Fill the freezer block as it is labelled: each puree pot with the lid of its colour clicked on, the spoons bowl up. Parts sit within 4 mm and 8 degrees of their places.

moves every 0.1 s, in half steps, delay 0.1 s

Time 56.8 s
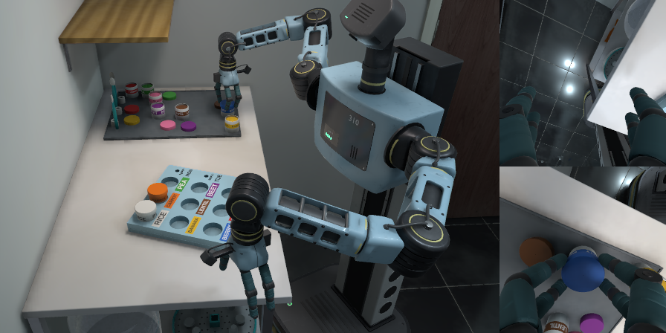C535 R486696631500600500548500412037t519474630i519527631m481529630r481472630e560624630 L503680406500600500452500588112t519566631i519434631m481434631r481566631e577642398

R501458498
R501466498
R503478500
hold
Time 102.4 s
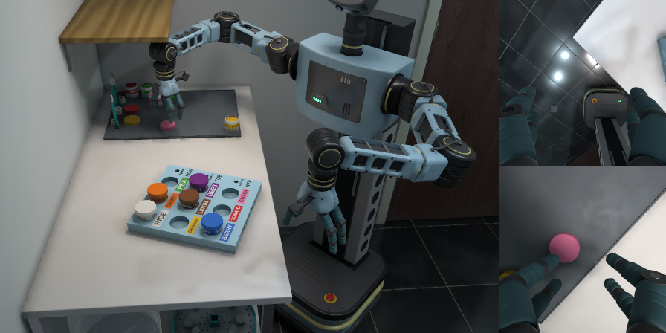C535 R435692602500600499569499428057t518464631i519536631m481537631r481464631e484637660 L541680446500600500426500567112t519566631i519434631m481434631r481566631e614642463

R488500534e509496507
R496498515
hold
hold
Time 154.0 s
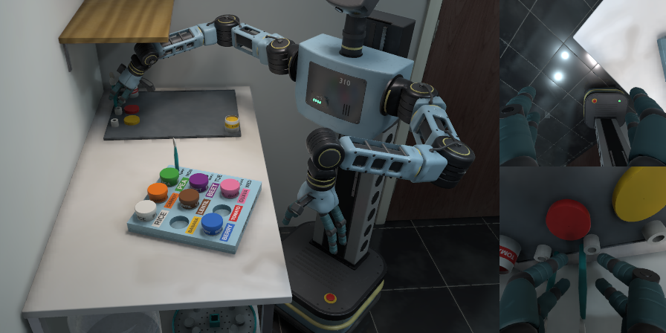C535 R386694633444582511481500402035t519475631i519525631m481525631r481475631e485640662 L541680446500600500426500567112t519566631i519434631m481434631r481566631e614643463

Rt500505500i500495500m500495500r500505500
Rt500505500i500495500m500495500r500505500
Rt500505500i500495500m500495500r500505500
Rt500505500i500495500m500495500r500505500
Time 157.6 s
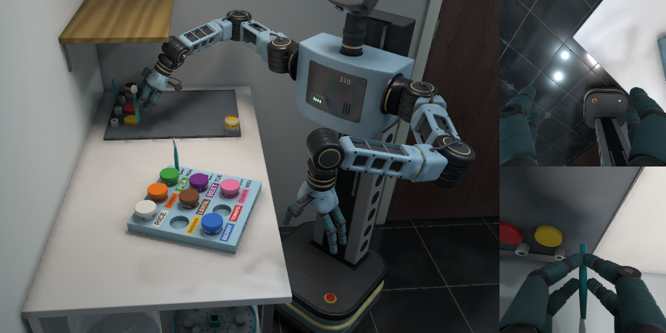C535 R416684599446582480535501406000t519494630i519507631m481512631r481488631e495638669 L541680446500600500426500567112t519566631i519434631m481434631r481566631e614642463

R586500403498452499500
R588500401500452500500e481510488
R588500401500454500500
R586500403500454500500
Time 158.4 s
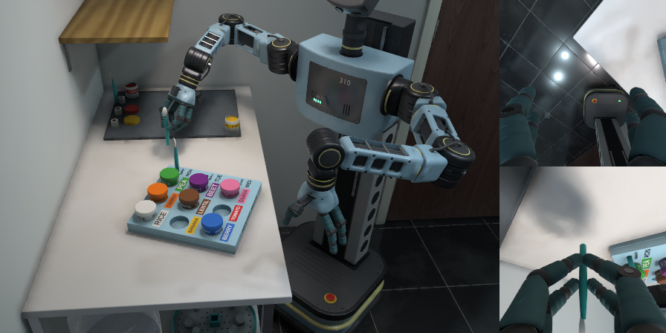C535 R445685565464582455579501439000t519494630i519507631m481512631r481488631e488639664 L541680446500600500426500567112t519566631i519434631m481434631r481566631e614643463

R585500404500454500500
R585498404500454500500
R584498403500454500500
R580500408498456499500
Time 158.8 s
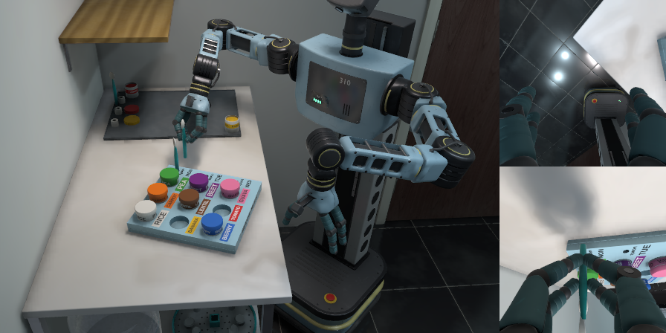C535 R460685548478582448593501463000t519494630i519507631m481512631r481488631e479641655 L541680446500600500426500567112t519566631i519434631m481434631r481566631e614643463

R573500417498460499500
R559498434498468499500
R544498453498476499500
R527498473
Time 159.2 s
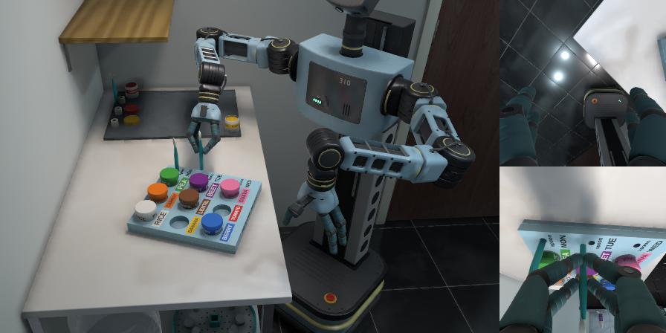C535 R471685534490582444599501484000t519494630i519507631m481512631r481488631e470645642 L541680446500600500426500567112t519566631i519434631m481434631r481566631e614643463

hold
R505500497500498500500
hold
hold
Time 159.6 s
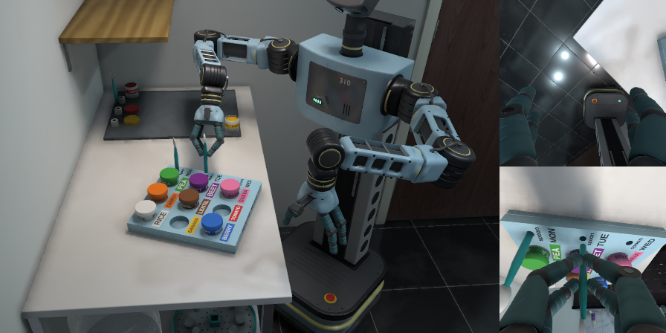C535 R474685532493582444599500488000t519494630i519507631m481512631r481488631e468645639 L541680446500600500426500567112t519566631i519434631m481434631r481566631e614643463

R502498501
hold
hold
R500498503
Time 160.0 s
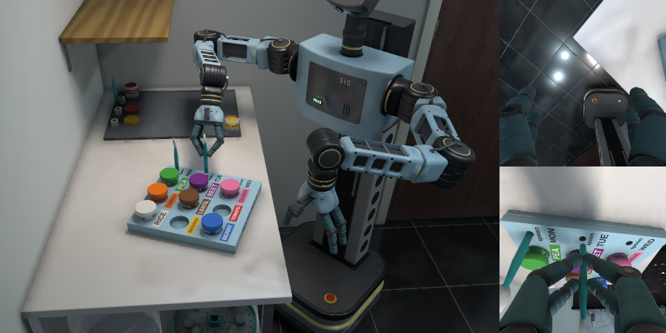C535 R474685532493582444599500488000t519494630i519507631m481512631r481488631e468645639 L541680446500600500426500567112t519566631i519434631m481434631r481566631e614643463

hold
hold
hold
R500506503
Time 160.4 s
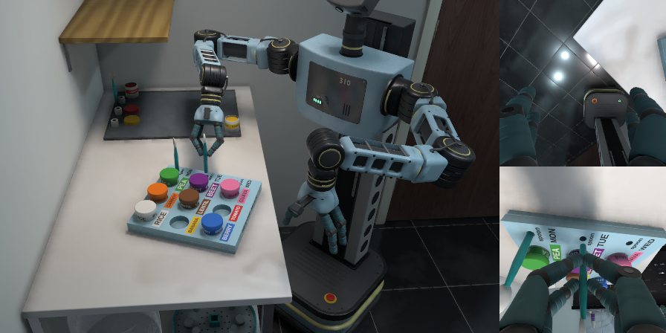C535 R474685532493582444599500488000t519494630i519507631m481512631r481488631e468645639 L541680446500600500426500567112t519566631i519434631m481434631r481566631e614643463

R500514503
R500520503
R502524501
R502524501
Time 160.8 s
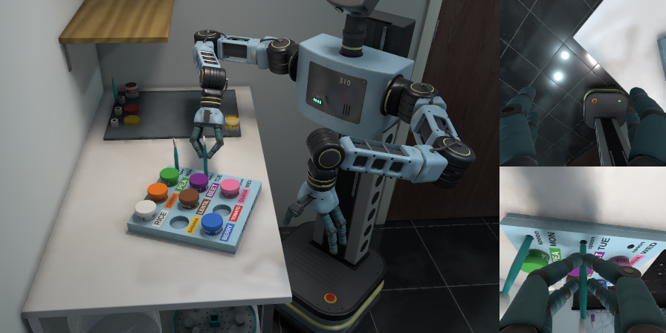C535 R473688532493582444599500489000t519494630i519507631m481512631r481488631e469646639 L541680446500600500426500567112t519566631i519434631m481434631r481566631e614643463

R502526501e498498499
R502524501
R502520501
hold
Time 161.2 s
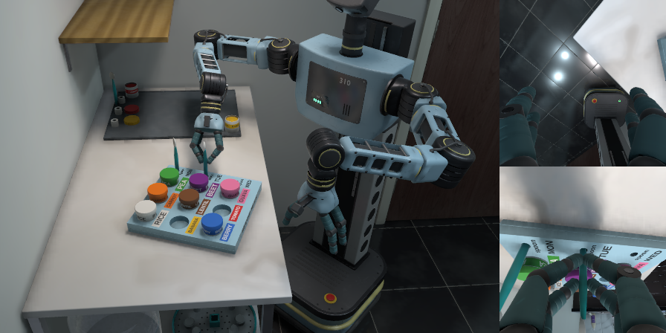C535 R473692532493582444599500489000t519494630i519507631m481512631r481488631e469646639 L541680446500600500426500567112t519566631i519434631m481434631r481566631e614643463

R502506501
hold
hold
hold
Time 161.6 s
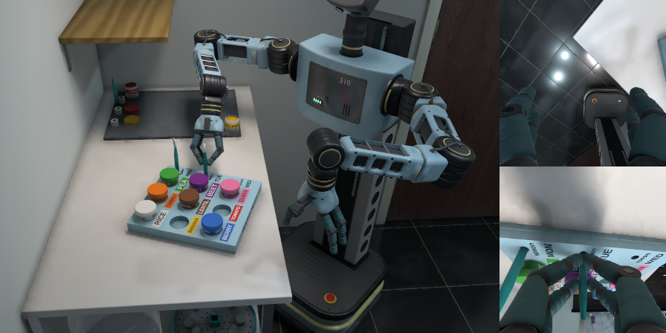C535 R474693532493582443599500488000t519494630i519507631m481512631r481488631e469646639 L541680446500600500426500567112t519566631i519434631m481434631r481566631e614643463

R502500501
Rt500497500i500502500m500499499r500502499
Rt500488501i500511501m500507500r500493500
Rt500482501i500517501m500512500r500487500
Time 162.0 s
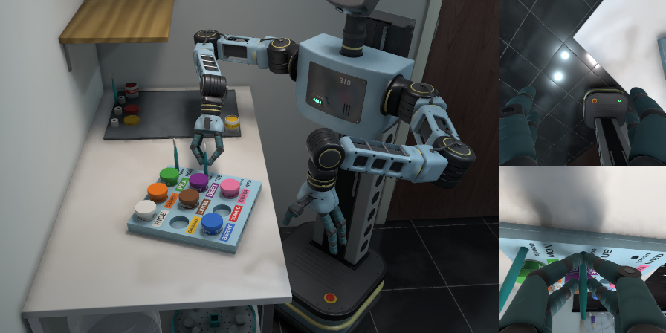C535 R474693532493582443599500488000t519492630i519508631m481513631r481488631e469646639 L541680446500600500426500567112t519566631i519434631m481434631r481566631e614643463

R502500501m500512500r500487500
Rm500508500r500492500
hold
Rm500501500
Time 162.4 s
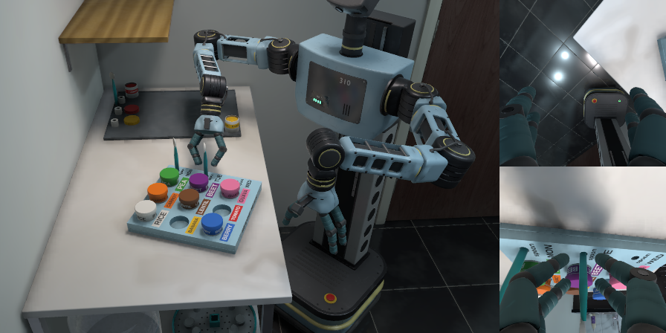C535 R473693532493582444599500488032t519476631i519524632m481525631r481476631e469646639 L541680446500600500426500567112t519566631i519434631m481434631r481566631e614643463

hold
hold
hold
hold
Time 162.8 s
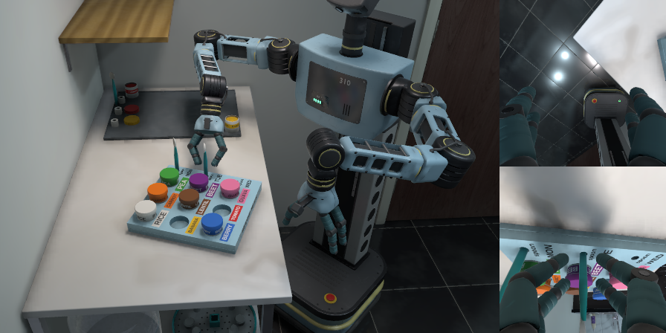C535 R473693532493582444599500488033t519475631i519524632m481525631r481475632e469646639 L541680446500600500426500567112t519566631i519434631m481434631r481566631e614643463

hold
R502492514
R501484528
R493478551499504502500
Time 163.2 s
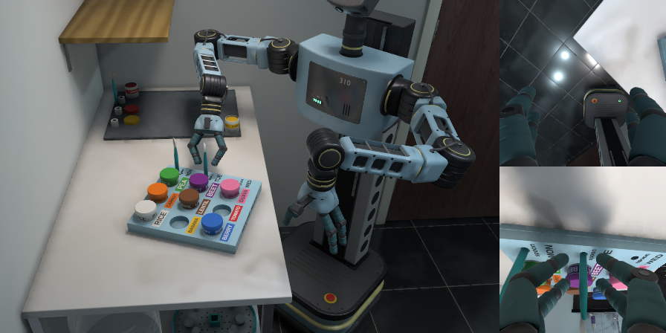C535 R473693533493582444599500488033t519475631i519524632m481525631r481475632e469646640 L541680446500600500426500567112t519566631i519434631m481434631r481566631e614643463

R484476569499506502500
R464482588500512500500
R448488602500518500500
R435494612500522500500
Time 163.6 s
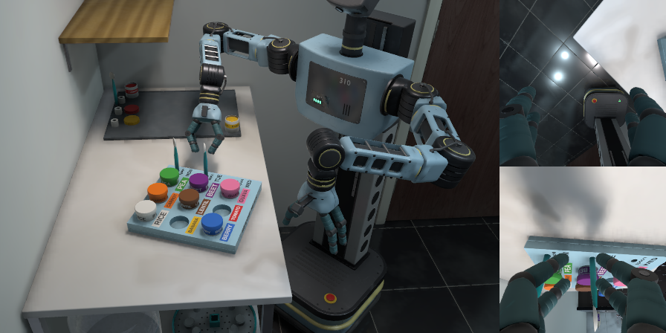C535 R469689545490582443599501484033t519475631i519524632m481525631r481475632e475643651 L541680446500600500426500567112t519566631i519434631m481434631r481566631e614643463

R431496614500524500500
R428496614500522500500e585480569
R428496614501522498500e581488559
R428494614500524500500e577494548
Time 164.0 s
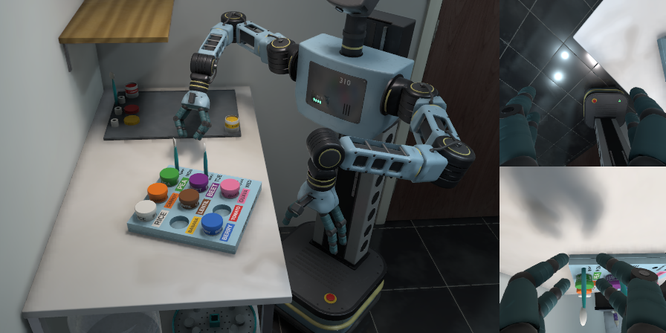C535 R457689564483582445596500471033t519475631i519524632m481525631r481475632e490638666 L541680446500600500426500567112t519566631i519434631m481434631r481566631e614643463

R430496615502524501500
R431496614502524501500
R430496613502524501500
R428494614500524500500e542498515
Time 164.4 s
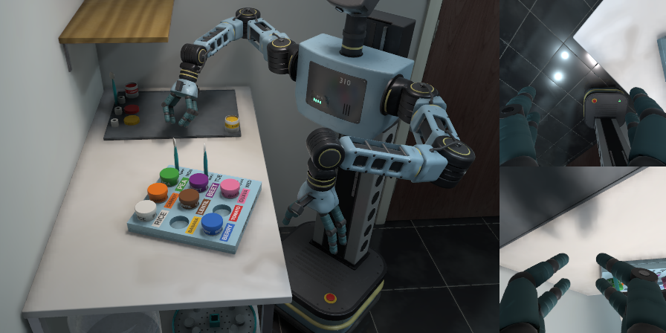C535 R444688584475582448591500458033t519475631i519524632m481525631r481475632e503637673 L541680446500600500426500567112t519566631i519434631m481434631r481566631e614643463

R428494614500524500500e534502512
R428494614500524500500e524508508
R427494613502524501500e513508505
R428496611502524501500e502508501
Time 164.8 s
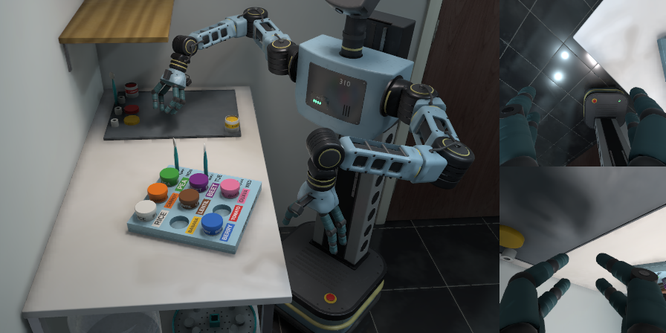C535 R431687603469581451584499446033t519475631i519524632m481525631r481475632e510637676 L541680446500600500426500567112t519566631i519434631m481434631r481566631e614643463

R426496610502524501500
R426496610502524501500
R424496610502524501500
R421494608502524501500e472510491
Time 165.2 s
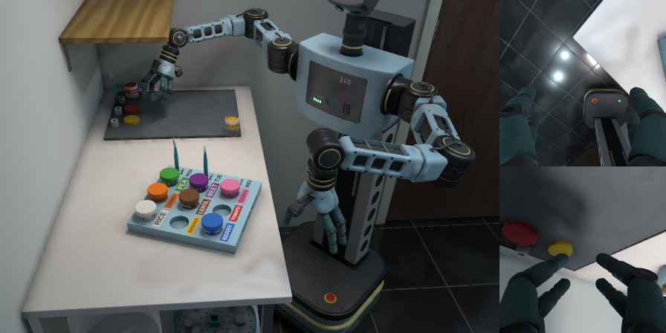C535 R418687623463582456576500435033t519475631i519524632m481525631r481475632e510638676 L541680446500600500426500567112t519566631i519434631m481434631r481566631e614642463

R419494607502524501500
R417494603500524500500
R414494597502524501500
R411494588502524501500
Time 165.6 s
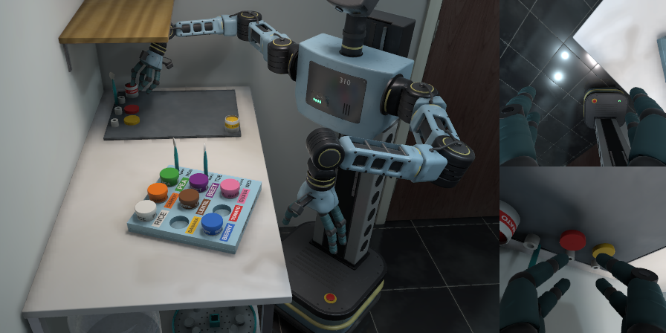C535 R404686641457582461566499425033t519475631i519524632m481525631r481475632e505640674 L541680446500600500426500567112t519566631i519434631m481434631r481566631e614643463

R413496572502522501500
R428496550502518501500
R448496528502512501500
R470496512502508501500
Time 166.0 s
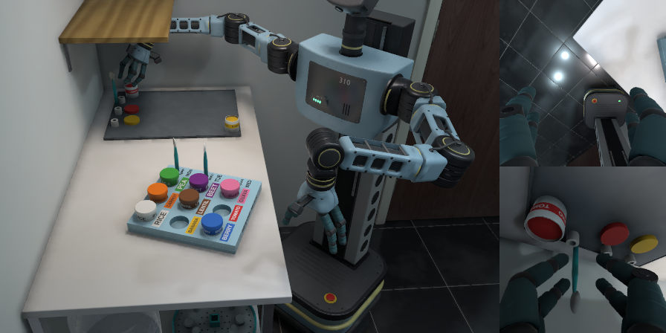C535 R390686653453582466558499418033t519475631i519524632m481525631r481475632e493640668 L541680446500600500426500567112t519566631i519434631m481434631r481566631e614643463

hold
hold
hold
hold
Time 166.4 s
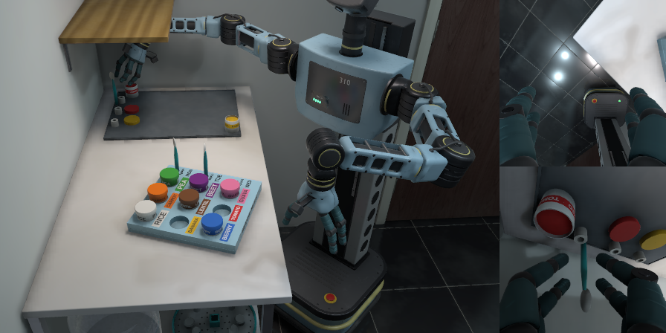C535 R387685654452582468556499417033t519475631i519524632m481525631r481475632e490640665 L541680446500600500426500567112t519566631i519434631m481434631r481566631e614643463

hold
hold
R504498498
hold
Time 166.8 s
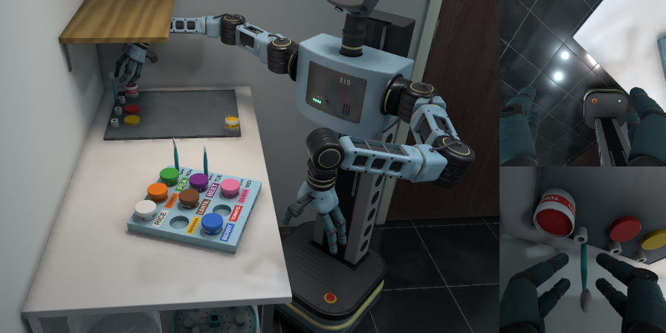C535 R387686654452582468555500417033t519475631i519524632m481525631r481475632e490640665 L541680446500600500426500567112t519566631i519434631m481434631r481566631e614643463

hold
hold
R492500491
R479504481502500501500
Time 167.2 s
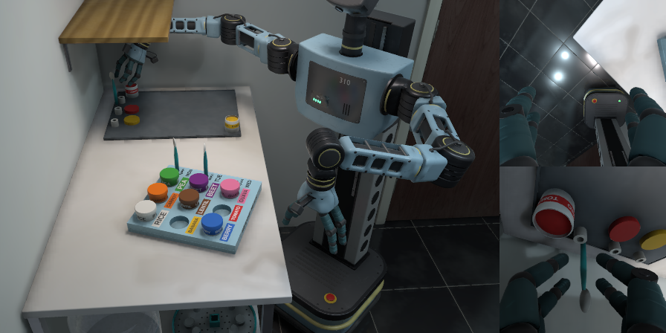C535 R387686654452582468555500417033t519475631i519524632m481525631r481475632e490640666 L541680446500600500426500567112t519566631i519434631m481434631r481566631e614643463

R463510469
R453514463
R452514465
R461510472
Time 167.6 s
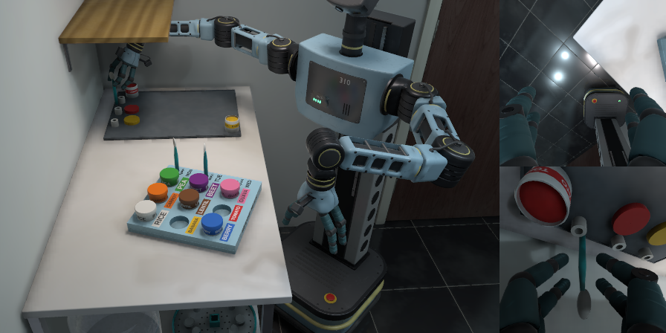C535 R380688649452582468556500417033t519475631i519524632m481525631r481475632e484641661 L541680446500600500426500567112t519566631i519434631m481434631r481566631e614643463

R478506483
hold
hold
hold
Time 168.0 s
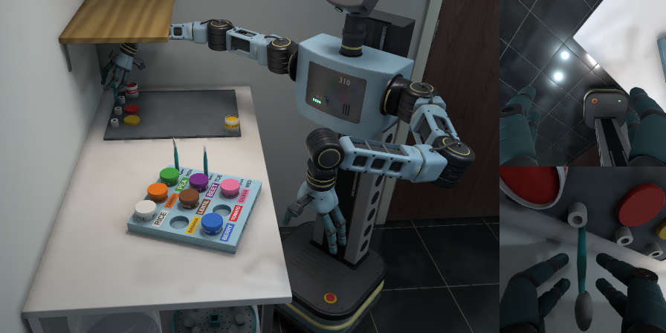C535 R376689646452582468556500417033t519475631i519524632m481525631r481475632e479642655 L541680446500600500426500567112t519566631i519434631m481434631r481566631e614643463

hold
Rt500506500i500494500m500495500r500506500
hold
R503496500t500506500i500494500m500495500r500506500
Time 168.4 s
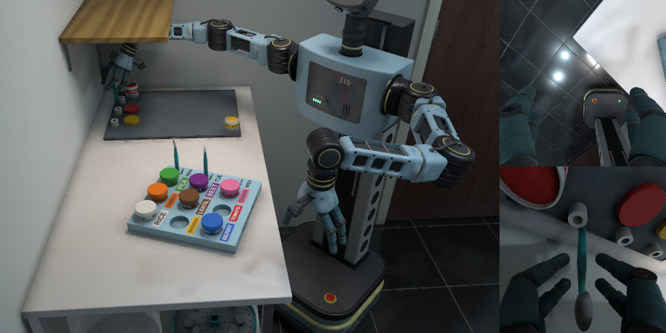C535 R376689646452582468555500417028t519478631i519522632m481523631r481478632e479642655 L541680446500600500426500567112t519566631i519434631m481434631r481566631e614643463

Rt500506500i500494500m500495500r500506500
Rt500506500i500494500m500495500r500506500
Rt500506500i500494500m500495500r500506500
Rt500506500i500494500m500495500r500506500
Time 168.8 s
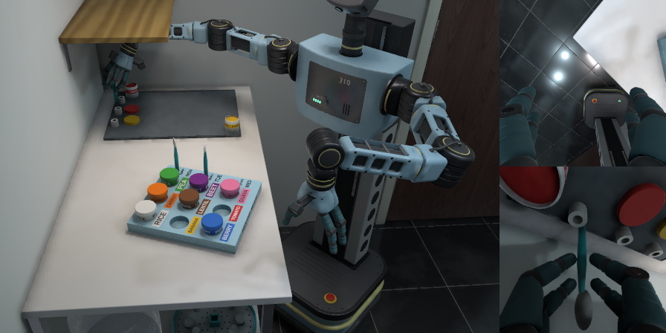C535 R376689646452582468555500417013t519486631i519515632m481517631r481485632e479642655 L541680446500600500426500567112t519566631i519434631m481434631r481566631e614643463

Rt500506500i500494500m500495500r500506500
Rt500501500i500498500m500495500r500506500
Ri500499499m500495500r500506500
Rm500495500r500505500
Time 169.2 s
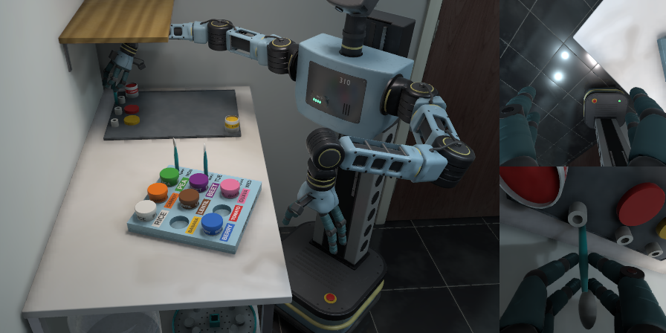C535 R376689646452582468555500417009t519488632i519513633m481512631r481491632e479642655 L541680446500600500426500567112t519566631i519434631m481434631r481566631e614643463

Rm500495500
Rm500495500
Rt500506498i500491497m500494498r500507497
Rt500510496i500485494m500489494r500513493
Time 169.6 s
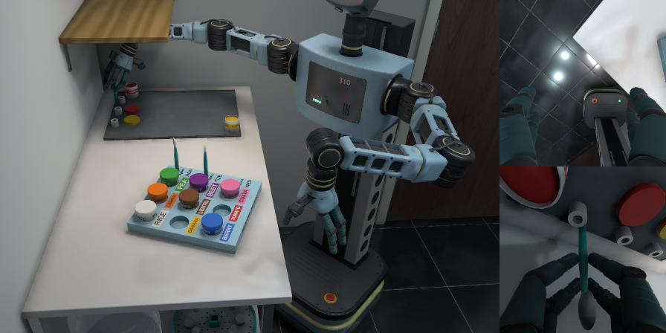C535 R376689646452582468555500417009t519488632i519513632m481508632r481494632e479642655 L541680446500600500426500567112t519566631i519434631m481434631r481566631e614643463

Rt500513494i500481491m500485491r500517490
hold
Rr500516491
hold
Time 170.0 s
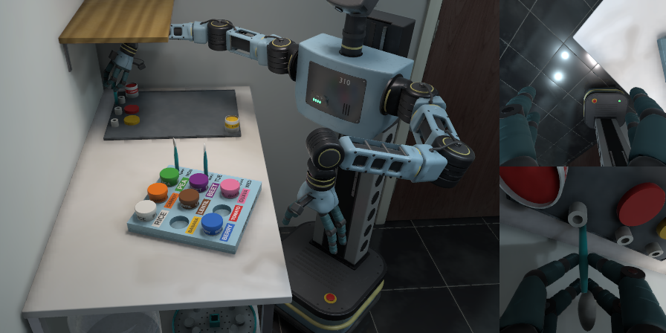C535 R376689646452582468555500417006t519490631i519512631m481507631r481496631e479642655 L541680446500600500426500567112t519566631i519434631m481434631r481566631e614643463

hold
R503484500
R504470498
R513460490500496500500
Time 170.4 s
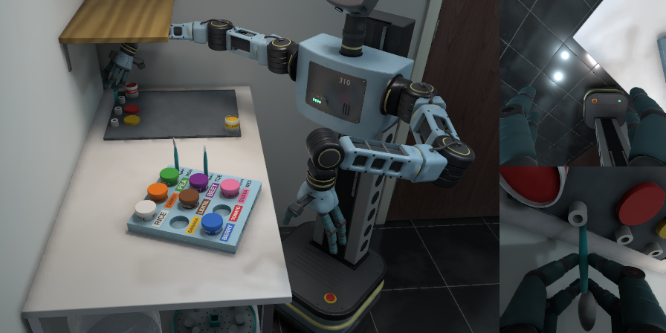C535 R376688646452582468555500417006t519490631i519512631m481507631r481496631e479642655 L541680446500600500426500567112t519566631i519434631m481434631r481566631e614643463

R526460480500494500500
R548470459500488500500
R567482441500484500500e550500549
R585492424500478500500e556502552
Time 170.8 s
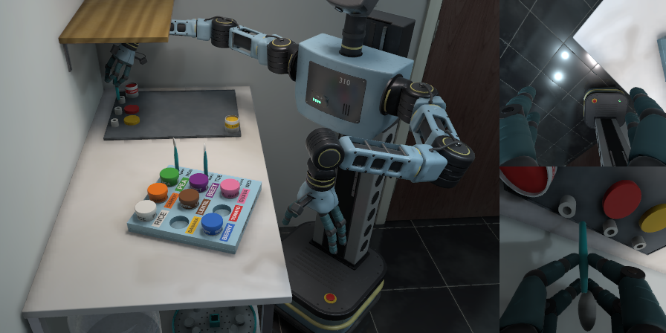C535 R380682641453582467559501419006t519490631i519512631m481507631r481496631e482641659 L541680446500600500426500567112t519566631i519434631m481434631r481566631e614643463

R595496414498476499500e560502547
R600496408498474499500e553496539
R601496406498474499500e548498533
R601496406498474499500
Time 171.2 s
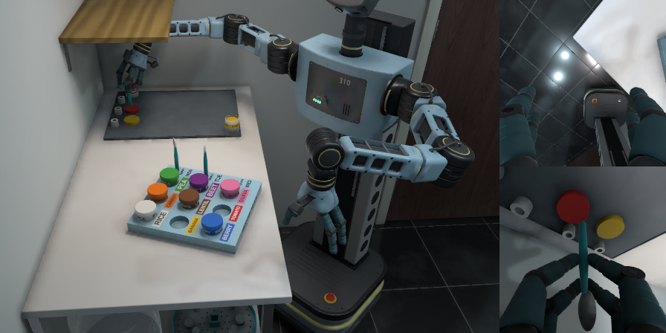C535 R396681627458582461569501428006t519490631i519512631m481507631r481496631e492641667 L541680446500600500426500567112t519566631i519434631m481434631r481566631e614643463

R601498406498474499500
R601498406498472499500
R601498406498472499500e526498513
R601496406500472497500e520500510
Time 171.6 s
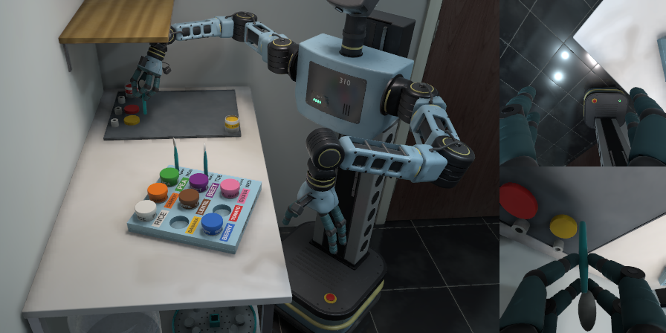C535 R413681611464582455579502438006t519490631i519512631m481507631r481496631e500640672 L541680446500600500426500567112t519566631i519434631m481434631r481566631e614643463

R601496406500474497500e509506505
R600496405500474497500
R600496405498474499500
R600498405498474499500
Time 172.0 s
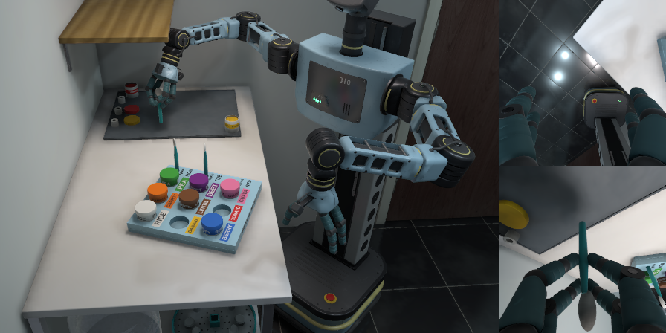C535 R429681595471582451587501451006t519490631i519512631m481507631r481496631e503640673 L541680446500600500426500567112t519566631i519434631m481434631r481566631e614642463

R601498406498472499500
R600498405498472499500e474504487
R600496405498474499500
R597496406498474499500
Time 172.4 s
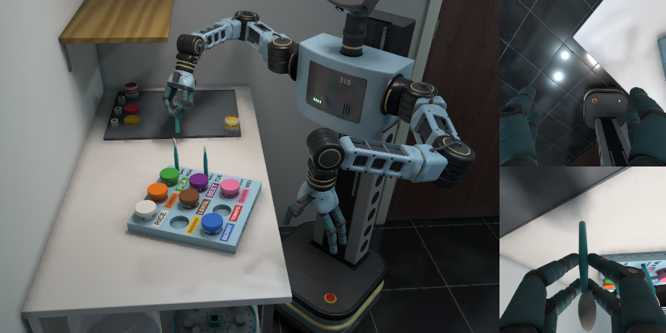C535 R446680579479582447594501465006t519490631i519512631m481507631r481496631e501639672 L541680446500600500426500567112t519566631i519434631m481434631r481566631e614642463

R598496404500474497500
R596496403500474497500
R596496403498474499500
R594496403498474499500
